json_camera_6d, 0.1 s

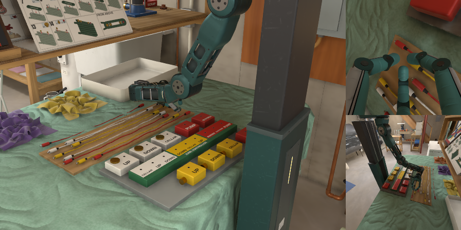R 20 -41 1743, 53 46 71, -55 83 -13, 16, tips 0 -16 152, 14 8 152, -14 8 152. Base. Camera 1549, 2 -91 -42
{"arm": {"position": [0.020, -0.041, 1.743], "rotation": [0.646, 0.326, -0.690, -0.551, 0.825, -0.125], "gripper": 0.016, "thumb": [0.000, -0.016, 0.152], "index": [0.014, 0.008, 0.152], "middle": [-0.014, 0.008, 0.152]}, "base": [0.000, 0.000, 0.000]}

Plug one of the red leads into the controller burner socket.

{"arm": {"position": [0.028, -0.035, 1.754], "rotation": [0.646, 0.326, -0.691, -0.551, 0.825, -0.125], "gripper": 0.016, "thumb": [0.000, -0.017, 0.152], "index": [0.014, 0.008, 0.153], "middle": [-0.014, 0.008, 0.153]}, "base": [0.000, 0.000, 0.000]}
